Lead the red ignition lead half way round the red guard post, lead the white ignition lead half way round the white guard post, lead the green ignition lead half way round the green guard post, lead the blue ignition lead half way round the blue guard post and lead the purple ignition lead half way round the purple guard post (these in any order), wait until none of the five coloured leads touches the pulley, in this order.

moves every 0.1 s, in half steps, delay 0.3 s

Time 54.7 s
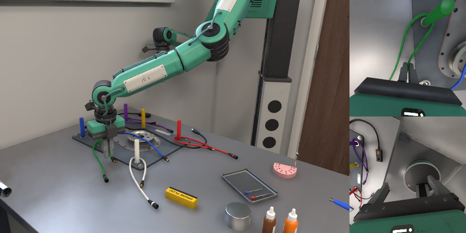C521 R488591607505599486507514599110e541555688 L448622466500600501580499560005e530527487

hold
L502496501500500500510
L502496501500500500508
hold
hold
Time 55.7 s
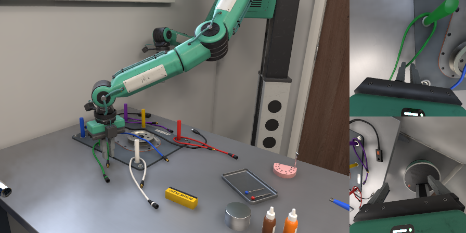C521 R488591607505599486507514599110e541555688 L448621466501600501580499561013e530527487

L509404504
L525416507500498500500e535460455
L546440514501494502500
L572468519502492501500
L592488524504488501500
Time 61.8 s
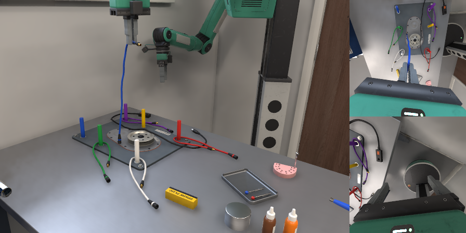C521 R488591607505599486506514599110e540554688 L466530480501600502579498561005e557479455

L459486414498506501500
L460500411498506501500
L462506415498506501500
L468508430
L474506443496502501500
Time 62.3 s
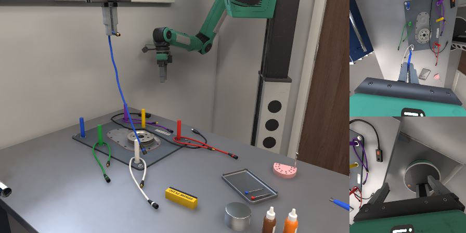C521 R488591607505599486507514599110e541554688 L455523459503600500582497556005e546487459

L478508450497502503500
L481512454499504502500
L485512461
L490508472
L496502487
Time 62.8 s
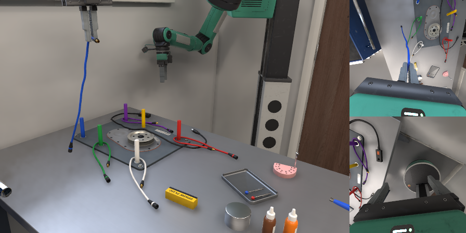C521 R488591607505599486507514599110e541554688 L447525442504600500584497554005e535489463

hold
L505498503498500501500
hold
hold
L497506513
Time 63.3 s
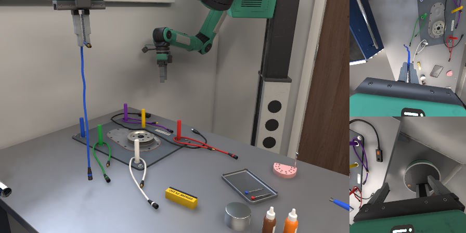C521 R488591607505599486506514599110e541554688 L444527436503600500585497553005e530489465

L489520526501498502500
L478538546
L470554563501496502500
L466564572
L463568575499496502500
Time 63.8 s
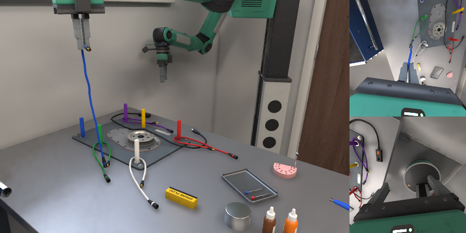C521 R488591607505599486507514599110e541554688 L443531440503600499584498554005e530491466

L461568575499494502500
L463568575501494502500
L463570575501496502500
L462570577
L462568577499500502500
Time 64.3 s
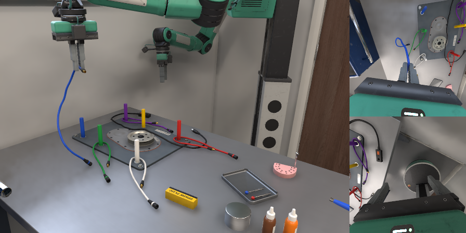C521 R488591607505599486506514599110e541554688 L431551460502600499582499557005e523503475

L463568577499500504500
L465568576499502504500
L465568574
L463568575501502502500
L462570577501504504500
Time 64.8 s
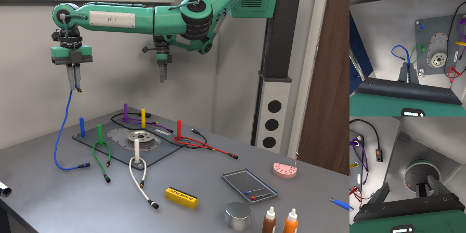C521 R488591607505599486507514599110e541554688 L420571481500600499582501557005e514513487

L463566577499506504500
L468564578499510504500
L473556574499518502500
L479552574499524502500
L501540570497528503500
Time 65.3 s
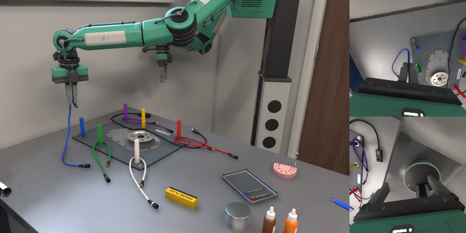C521 R488591607505599486507514599110e541555688 L411588499498600499584502554005e505518501

L528528561499530502500
L553520539500530500500
L569520522499530498500
L568530499500528500500
L560542483500522500500
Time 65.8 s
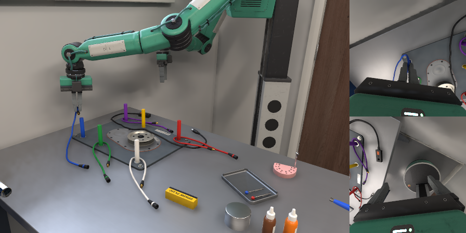C521 R488591607505599486507514599110e541555688 L412600517496600499595504530005e506525509

L541546461500512500500
L526544445
L510538433499494502500
L502534425499486504500
L499528423499478504500
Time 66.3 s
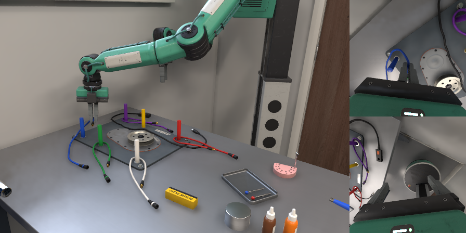C521 R488591607505599486507514599110e541554688 L425610512496600499599504514005e516530502

L502522425499472504500
L503516431498468507500
L503512437498468507500
L503508453499476504500
L504504470499484504500
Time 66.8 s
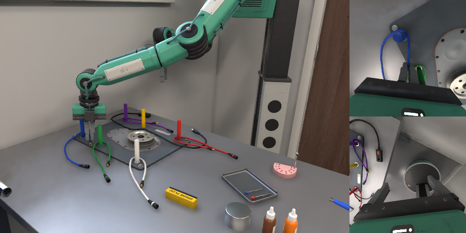C521 R488591607505599486506514599110e541554688 L425620490493600498594508534005e515529502

L503500487499492502500
hold
hold
hold
L505496503500500500510
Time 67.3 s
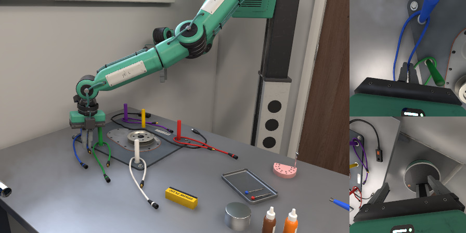C521 R488591607505599486507514599110e541554688 L425621482490599496588510546005e514528502

L504496501500500500508
L502496501
L503488503
L504476505
L507452502e518488468
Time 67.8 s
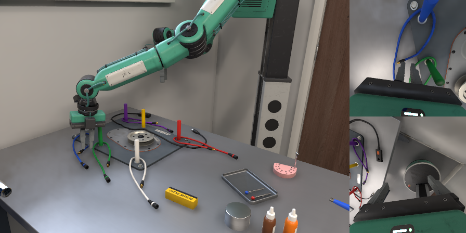C521 R488591607505599486507514599110e541554688 L425621482491599496588510546013e514528502

L509430504500500500503
L512412505
L514404506500500500530
L516402504501500498500
L519402501503500497540
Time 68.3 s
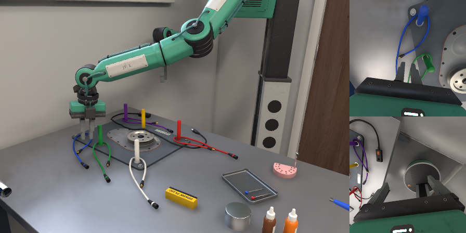C521 R488591607505599486507514599110e541554688 L426610483490599496588511546016e519526495

L522406498503500495540
L526416495502502493540
L522432496503500495524
L516454498503500497500
L509476502
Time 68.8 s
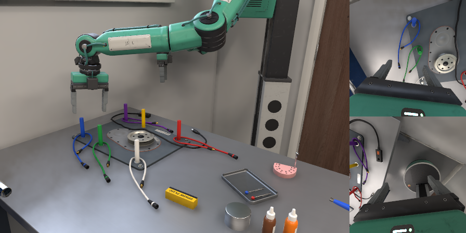C521 R488591607505599486507514599110e541554688 L431586482493600496588508546097e527519483

hold
hold
hold
hold
hold
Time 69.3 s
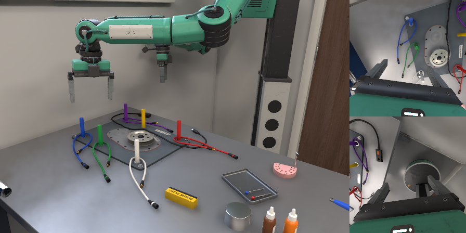C521 R488591607505599486507514599110e541554688 L433578482495600498588506546110e529516478

hold
hold
hold
hold
hold
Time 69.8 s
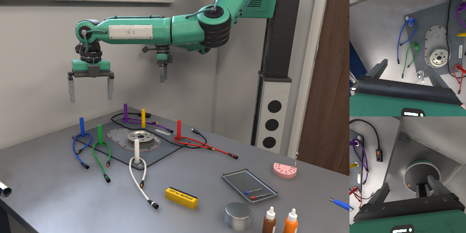C521 R488591607505599486506514599110e541554688 L433578482495600498588505546110e529516478

hold
hold
hold
hold
hold
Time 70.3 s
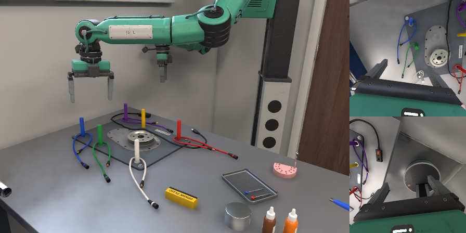C521 R488591607505599486507514599110e541554688 L433578482495600498588505546110e529516478

hold
hold
hold
hold
hold
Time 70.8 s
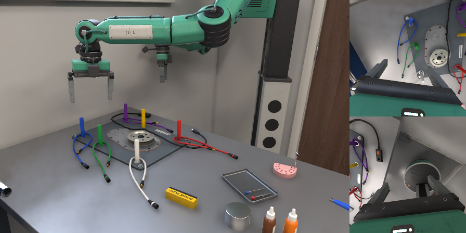C521 R488591607505599486507514599110e541554688 L433578482495600498588505546110e529516478

done
